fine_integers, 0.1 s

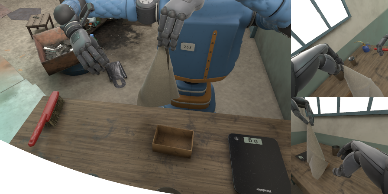R 502 -332 1063, 9 64 -76, 94 20 28, 42, tips 17 18 123, 26 76 124, 6 76 125, -15 76 121. L 549 -129 1181, 27 -25 -93, -87 35 -35, 0, tips 17 -39 124, 24 -51 125, 6 -47 125, -13 -48 121. Camera 1049 -83 1478, -69 -14 -71, -17 99 -4
50195,-33152,106252,-15755,-21571,-8664,4165,1705,1782,12348,2619,7595,12439,560,7599,12455,-1519,7602,12093,54879,-12880,118077,-16455,25132,-5591,0,1673,-3894,12394,2385,-5144,12524,560,-4708,12464,-1261,-4762,12135

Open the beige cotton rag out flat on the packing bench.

49611,-34034,104256,-14814,-20689,-8076,4207,1698,1796,12349,2592,7616,12440,560,7605,12451,-1530,7636,12084,54560,-12946,118940,-15847,24662,-4963,0,1903,-6094,11464,2291,-3722,11943,560,-4143,12159,-1215,-4758,12134
